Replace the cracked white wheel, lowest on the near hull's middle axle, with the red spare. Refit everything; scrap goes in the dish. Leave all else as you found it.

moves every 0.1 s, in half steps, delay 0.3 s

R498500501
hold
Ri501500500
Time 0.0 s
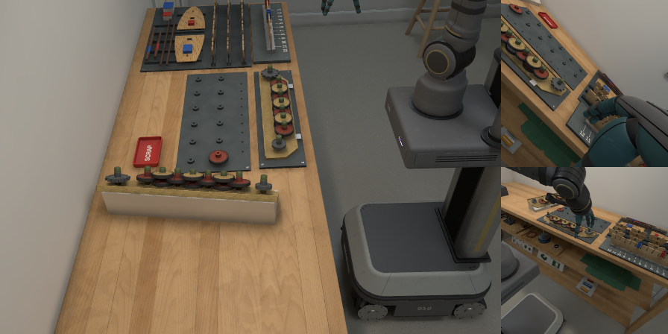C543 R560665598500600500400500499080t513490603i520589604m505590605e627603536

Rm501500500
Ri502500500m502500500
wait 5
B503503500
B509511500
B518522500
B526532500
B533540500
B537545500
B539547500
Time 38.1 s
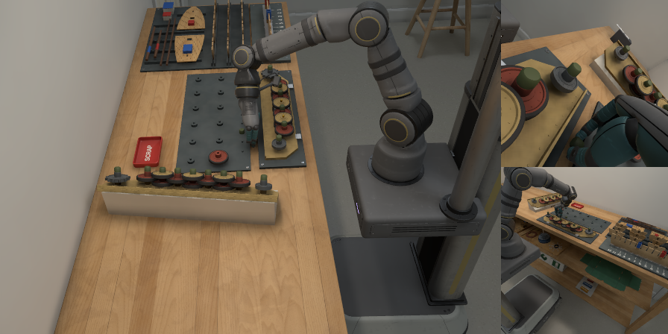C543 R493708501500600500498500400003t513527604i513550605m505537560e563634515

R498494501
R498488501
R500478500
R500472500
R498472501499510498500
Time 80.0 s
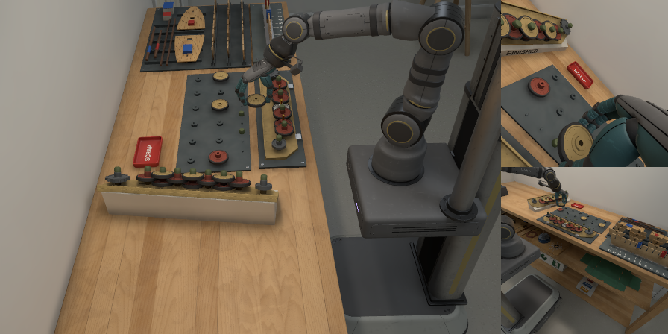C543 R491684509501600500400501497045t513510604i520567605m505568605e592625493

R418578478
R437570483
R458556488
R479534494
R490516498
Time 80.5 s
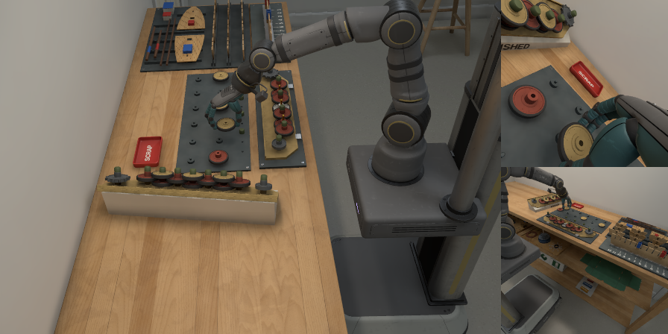C543 R474698504501600500400501497045t513510604i520567605m505568605e576627500

hold
hold
Rt499513498i500494499
hold
R501500502
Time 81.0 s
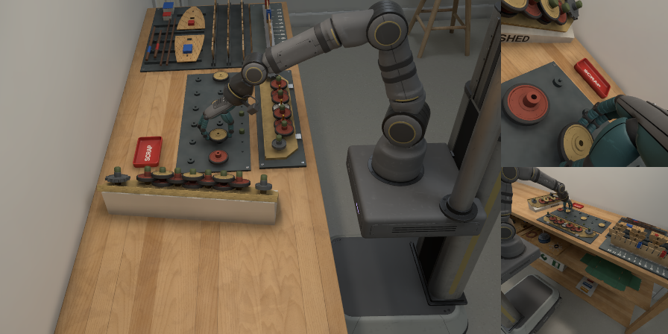C543 R470704503500600500400500497045t513510604i520567605m505568605e569629502

R501504502
R501508502
R500512500
R500512500
R500510500
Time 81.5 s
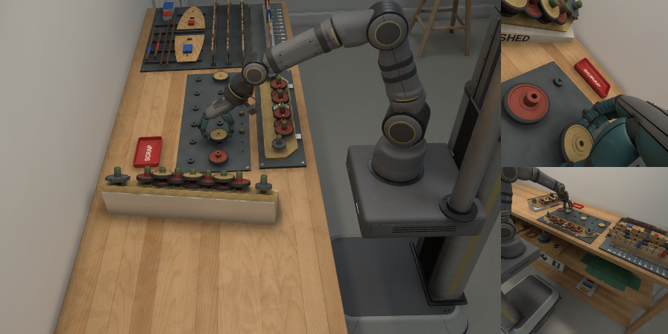C543 R470704503500600500400500497045t512510604i520567605m505568605e569629502

R500508500t501507500i500498500m500497500
Rt501500500i500499500m500499500
Rt500499500i500501500m500501500
Rt500498500i500502500m500502500
Ri500503500m500503500
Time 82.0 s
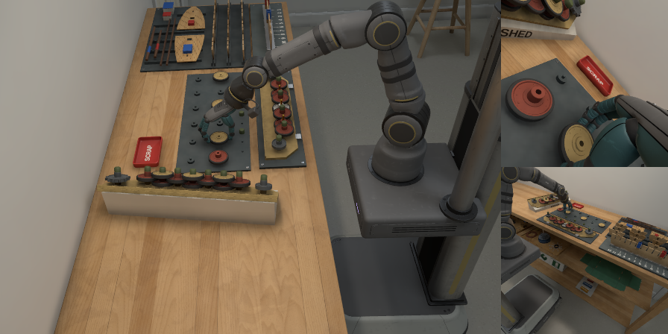C543 R470706503500600500400500497045t512509604i521567605m505568605e568629503

Rt500498500i500503500m500503500
Rt500496500i500505500m500505500
hold
hold
Rt501499500i499502500
R500488503
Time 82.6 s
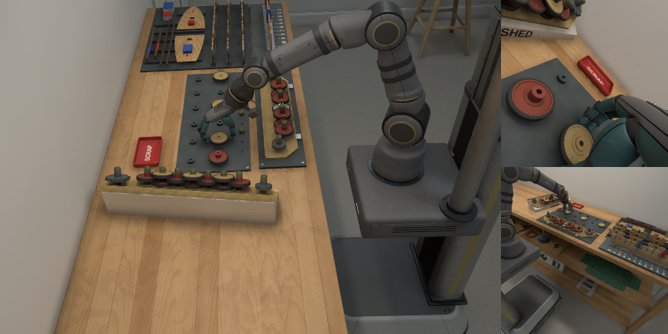C543 R470706503500600500400500497054t512505604i521572605m505573605e568629503

R503468503
R520450511t500507500i500493500m500494500
R551438525t500513500i500488500m500489500
R579440540t500513500i500488500m500488500
R600450548t500512500i500488500m500488500
R612462554t500502500i500499500m500499500
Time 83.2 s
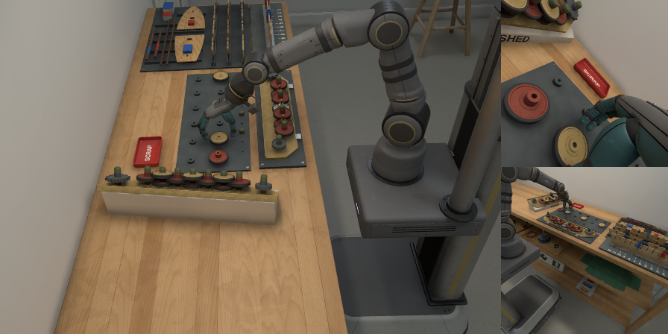C543 R472701504500600500400500497053t513506604i520572605m505572605e573627501

R618474557t500506499i500497500m500497499
R619482558t500501500i500498500m500497500
R618492557t500503500i500496500
R604502550t500502500i500498500m500498500
R582512540t500501500i500499500m500499500e539508472
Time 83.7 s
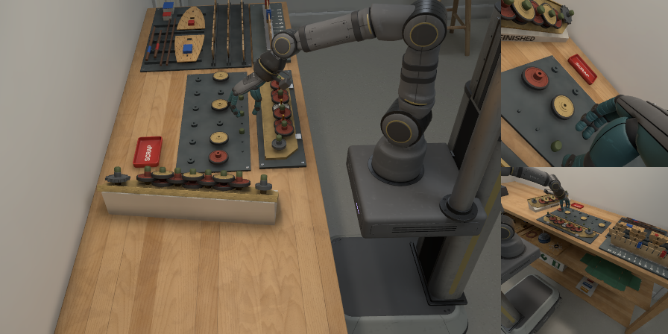C543 R492692513499600500400499497031t513518604i520561605m505562605e590625494

R553516525t500502500i500498500m500498500
R527512513t500506499i500496499m500496499
Rt500501500i500499500m500499500
Rt500499500i500501500m500501500
hold
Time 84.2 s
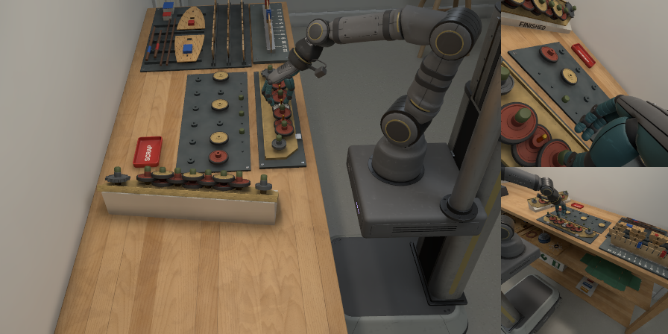C543 R512692524499600500400499497024t513521604i520558605m505558605e602627487

hold
R498512501
R500524503
R500530503
R500526503
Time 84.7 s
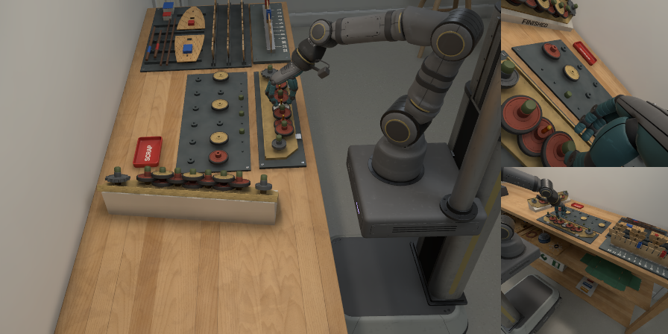C543 R513693524500600500400500497023t513521604i520557605m505557605e603627486

R498516501
hold
hold
Rt500502500i500498500m500497500
Rt500504500i500495500m500495500
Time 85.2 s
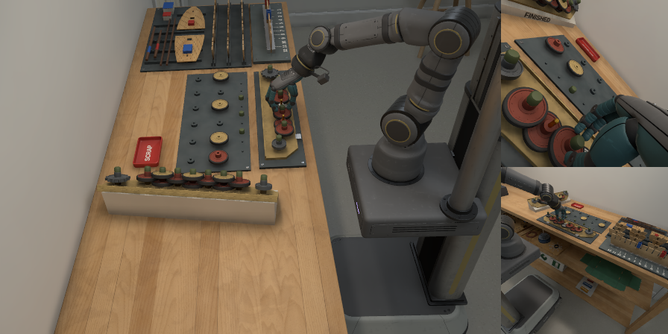C543 R513698524500600500400500497023t513521604i520557605m505558605e602626488

Rm500495500
Rt500503500i500495500m500495500
Rt500503500i500495500m500495500
Rt500503500i500495500m500495500
Rt500503500i500495500m500495500
Rt500501501i500499500
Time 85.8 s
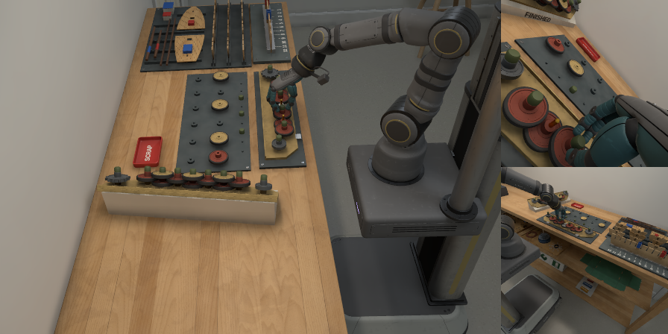C543 R513698524500600500400500497014t513525604i520552605m505552605e601626488

Rt500507498i499496498m500496498
Rt501515495i498492497m500493496
Rt502515494i498492497
Rt502515494i498491497m499492496
Rt503515494i498490496
Rt503514496i499490497
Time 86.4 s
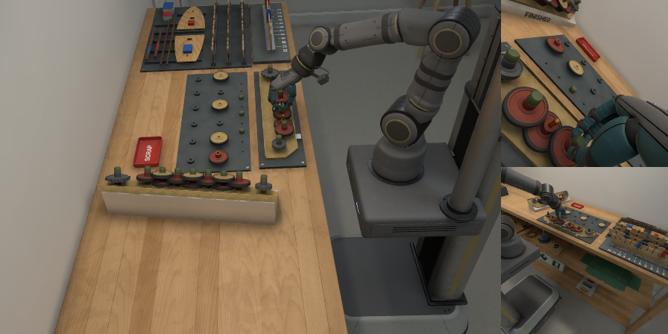C543 R513698524500600500400500497007t512528604i520549605m506548605e601626488

hold
R500498500
R499494498t503516494
R499492498t503518493i497489495
R499490498t503520492i496487495m500493497
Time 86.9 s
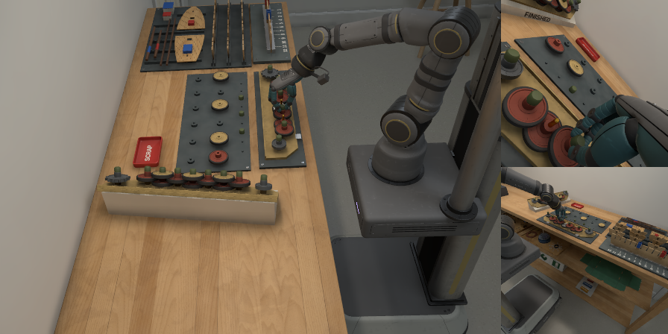C543 R513698525500600500400500497005t512529604i521548606m505545604e601626488

R499488498t504520491i496487494
R499488498t504521491i496485494m500491496
R499488498t504521491
R499486498
R499486498
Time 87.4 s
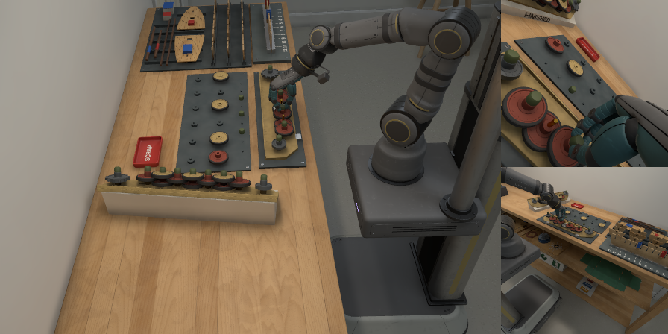C543 R514697525500600500400500497004t512530604i520549606m505545605e602626487

R499484498
Rt504518493m500497498
R498496501t503515495i499486495m500499500
Rt502515495
R498498501m500499500
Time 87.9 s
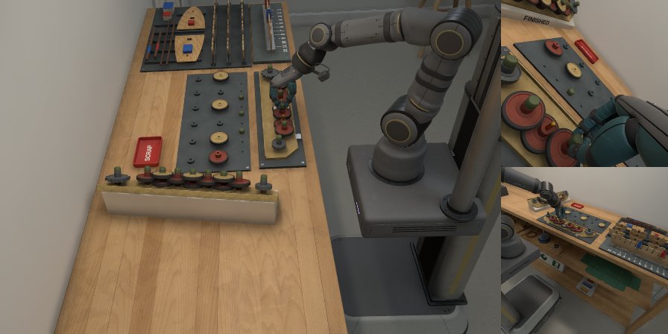C543 R514695524500600500400500497003t513530604i519550606m505542603e602626487

hold
hold
R482486497t503513495i498489496
R462478493t503510497i498490497m500499500
R429490488t503508497i498491497m500501500
